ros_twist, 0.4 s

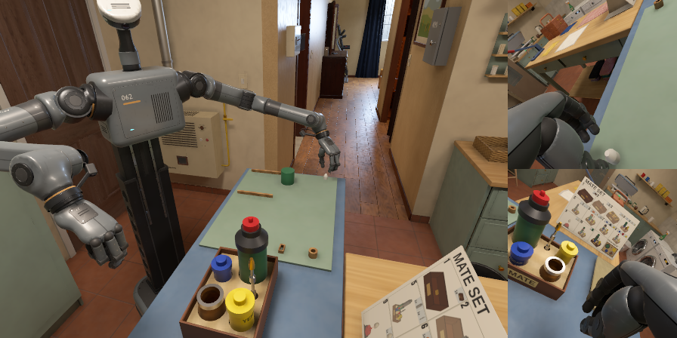R 577 -318 244, 1 0 -100, 94 34 1, 5, tips 16 36 124, 24 58 125, 6 58 125, -13 40 66. L 486 627 71, 0 0 -100, -98 17 0, 34, tips 17 -22 124, 26 -72 124, 6 -72 125, -13 -41 66. Base. Camera 1105 -381 663, -66 59 -46, 68 73 -4

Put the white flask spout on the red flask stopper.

right_twist: {linear: {x: 0.000, y: 0.000, z: 0.000}, angular: {x: 0.00, y: 0.00, z: 0.00}}
right_gripper: {position: 0.005}
right_thumb: {thumb_x: 0.000, thumb_y: 0.000, thumb_z: 0.000}
right_index: {index_x: 0.000, index_y: 0.000, index_z: 0.000}
right_middle: {middle_x: 0.000, middle_y: 0.000, middle_z: 0.000}
right_ring: {ring_x: 0.000, ring_y: 0.000, ring_z: 0.000}
left_twist: {linear: {x: 0.000, y: 0.003, z: -0.008}, angular: {x: 0.00, y: 0.00, z: 0.00}}
left_gripper: {position: 0.034}
left_thumb: {thumb_x: 0.000, thumb_y: 0.000, thumb_z: 0.000}
left_index: {index_x: 0.000, index_y: 0.000, index_z: 0.000}
left_middle: {middle_x: 0.000, middle_y: 0.000, middle_z: 0.000}
left_ring: {ring_x: 0.000, ring_y: 0.000, ring_z: 0.000}
cmd_vel: {linear: {x: 0.000, y: 0.000}, angular: {z: 0.000}}
